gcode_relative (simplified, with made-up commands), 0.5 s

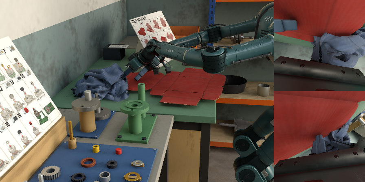R 688 84 27, 57 59 -58, -45 81 38, 0. L 732 157 61, 73 -12 -68, 16 99 -1, 4. Base. Camera 310 1572 523, 23 -91 -34, -97 -24 -3

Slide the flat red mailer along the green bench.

T1 G91 G1 X-0.7 Y-3.1 Z-4.9 A0.0 B0.0 C0.0 S0.2
T2 G91 G1 X4.3 Y-2.0 Z-23.4 A0.1 B0.2 C0.0 S49.6
